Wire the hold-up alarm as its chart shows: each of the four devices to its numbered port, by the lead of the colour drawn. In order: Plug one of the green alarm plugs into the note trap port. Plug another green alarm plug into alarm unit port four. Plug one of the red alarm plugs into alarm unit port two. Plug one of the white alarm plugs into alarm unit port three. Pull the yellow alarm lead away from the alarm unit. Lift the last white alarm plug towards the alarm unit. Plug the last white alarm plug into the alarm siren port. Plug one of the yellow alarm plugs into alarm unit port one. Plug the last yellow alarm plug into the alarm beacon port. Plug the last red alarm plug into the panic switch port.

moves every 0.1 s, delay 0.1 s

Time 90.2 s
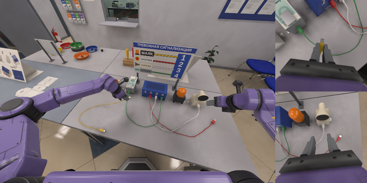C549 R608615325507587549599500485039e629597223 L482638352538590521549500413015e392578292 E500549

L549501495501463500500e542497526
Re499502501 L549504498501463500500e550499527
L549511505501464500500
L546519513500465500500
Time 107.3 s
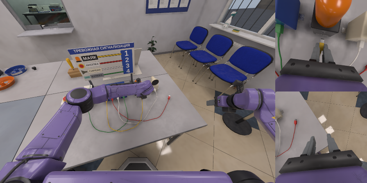C549 R608615325507587549599500485039e629598223 L505650368488590542596500526015e438583308 E500549

L497500507
L498500507
L498500507
L498500507
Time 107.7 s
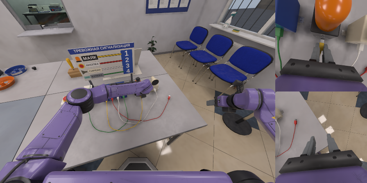C549 R608615325507587549599500485039e629598223 L505650371488590542596500526015e439583308 E500549

L498500507
L498500507
L498500507
L498500507
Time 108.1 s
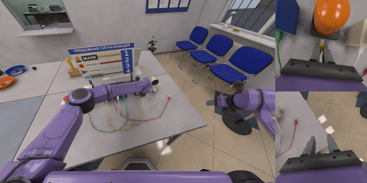C549 R608615325507587549599500485039e629598223 L504650373488590542596500526015e440583308 E500549

L497499508
L497499509
L497499509
L497500510
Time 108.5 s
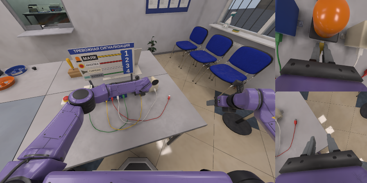C549 R608615325507587549599500485039e629598224 L504650375489590541597500526015e440584309 E500549

L496500512
L496500514
L495500514
hold
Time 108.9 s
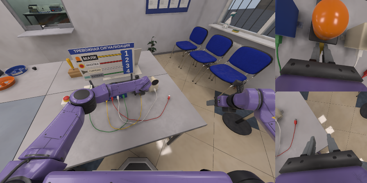C549 R608615325507587550599500485039e629598224 L503650377489591540597500526015e441584309 E500549

hold
hold
L498500504
L500500499
L500500498
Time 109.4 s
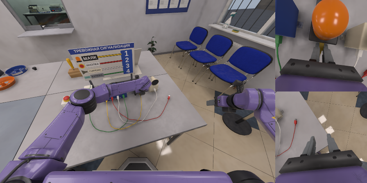C549 R608615325507587550599500485039e629598224 L503650377489591540597500526015e441584309 E500549

L500500498502499500500
hold
hold
hold
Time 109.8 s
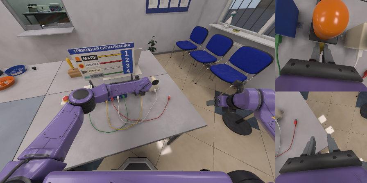C549 R608615325507587549599500485039e629598223 L503650375489590543596500527015e440584308 E500549

hold
L500499498500500500517
hold
hold
